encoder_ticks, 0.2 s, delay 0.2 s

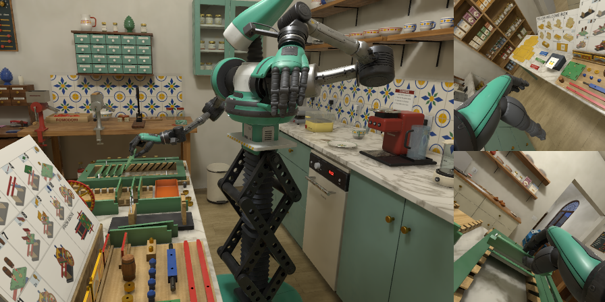R joints -9 57 -29 124 -40 -55 91, 456 -275 977, 63 -14 -77, 76 -13 64, 2, tips 15 37 124, 24 54 125, 6 54 125, -10 42 57, -22 41 52. L joints 76 131 -51 123 85 -83 52, 235 567 1280, 1 0 -100, -57 -82 -1, 96, tips 15 12 123, 21 -106 124, 4 -106 125, -13 -107 122, -28 -104 102. Torso joints 381. Base. Camera 614 1180 1366, -37 -89 -25, -92 38 2
1946,2699,1715,3463,1591,1421,3078,2,15,37,124,24,54,125,6,54,125,-10,42,57,-22,41,52,2910,3544,1464,3447,3013,1107,2637,96,15,12,123,21,-106,124,4,-106,125,-13,-107,122,-28,-104,102,381,0,0,2048

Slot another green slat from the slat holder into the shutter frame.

1896,2689,1720,3414,1467,1451,3178,0,16,48,120,23,48,123,5,48,122,-10,42,56,-21,42,51,2910,3545,1464,3449,3013,1107,2637,96,15,12,123,21,-106,124,4,-106,125,-13,-107,122,-28,-104,102,381,0,0,2048
